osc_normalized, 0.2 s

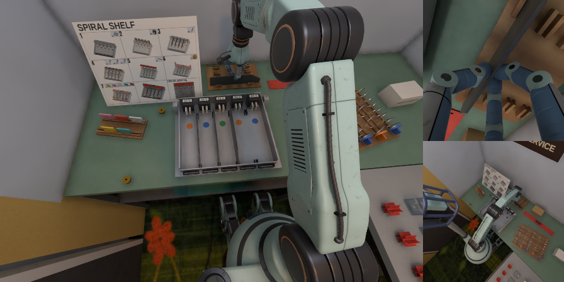R 599 49 60, -3 0 -100, 100 -1 -3, 0, tips 0 -10 146, 6 5 145, -5 5 146. Base. Camera 40 205 602, 42 -4 -91, -9 -100 0

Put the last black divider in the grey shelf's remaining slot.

[-0.006, 0.000, 0.198, 0.000, 0.000, 0.000, 0.88, 0.000, 0.000, 0.000, 0.006, -0.003, 0.001, 0.000, 0.000, 0.000, 0.000, 0.000, 0.000]
